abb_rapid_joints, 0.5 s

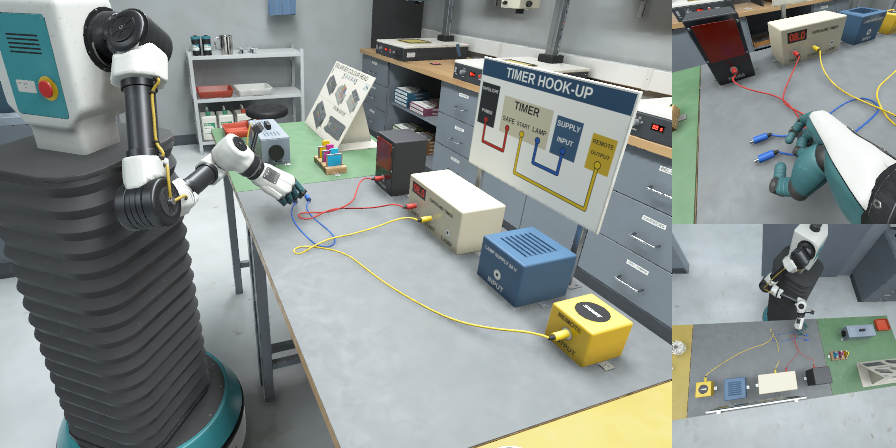R joints -35 16 126 -30 -68 126, 286 -374 35, 62 5 -78, -6 -99 -10, 18, tips 17 24 107, 17 70 107, 6 43 74, -10 40 66, -22 39 59. Torso joints 415. Base. Camera -805 -887 567, 84 29 -46, 33 -94 1
MoveAbsJ [-34.8,16.0,125.8,-29.5,-68.4,126.1], vmax, fine, tool0;
g_MoveTo 17.6;
Set_thumb [17.1,24.1,106.6];
Set_index [17.3,70.2,107.5];
Set_middle [6.5,43.3,73.9];
Set_ring [-10.1,40.0,65.9];
Set_little [-21.7,38.9,59.1];
Set_torso [415.0];
Set_base [0.0,0.0,0.0];

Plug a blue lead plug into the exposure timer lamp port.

MoveAbsJ [-28.2,15.1,123.0,-26.5,-73.8,111.5], vmax, fine, tool0;
g_MoveTo 18.2;
Set_thumb [17.1,24.0,106.7];
Set_index [16.7,71.1,107.2];
Set_middle [6.5,43.8,73.3];
Set_ring [-10.2,40.0,66.1];
Set_little [-21.2,39.2,59.1];
Set_base [0.1,0.0,0.0];
